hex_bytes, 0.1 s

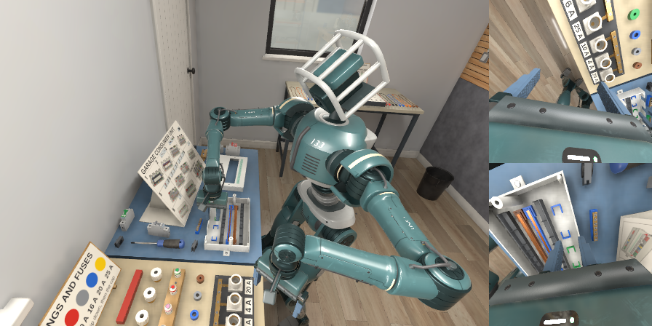R -77 779 716, 0 100 1, -100 0 8, 30. L 122 650 342, 1 100 -1, -77 1 64, 110. Base. Camera 847, 4 58 81, 100 -6 0

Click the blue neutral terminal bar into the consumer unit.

8158C081E80880081DB90800800800800800800000800800800
